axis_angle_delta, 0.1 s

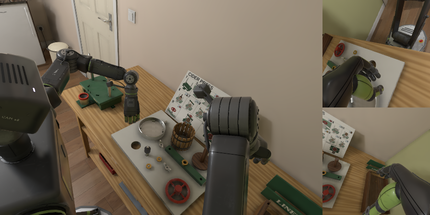R 488 -220 462, 0 0 -100, 100 0 0, 96, tips 15 -12 123, 21 106 124, 4 106 125, -13 107 122, -28 104 102. L 396 311 120, 8 22 -97, 31 92 23, 18, tips 15 -31 124, 21 -63 126, 4 -63 125, -13 -64 122, -28 -66 109. Base. Camera 172 -366 856, 39 63 -67, 90 -42 12

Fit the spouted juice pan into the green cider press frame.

right position: 0.0 0.0 0.1
left position: 1.4 -1.8 -1.0; rotation: 0.05 -0.02 -1.00 12.5; gripper: 1.8; thumb: 0.0 0.0 0.0; index: 0.0 0.0 0.0; middle: 0.0 0.0 0.0; ring: 0.0 0.0 0.0; little: 0.0 -0.1 0.0
base: 0.0 0.0 0.0
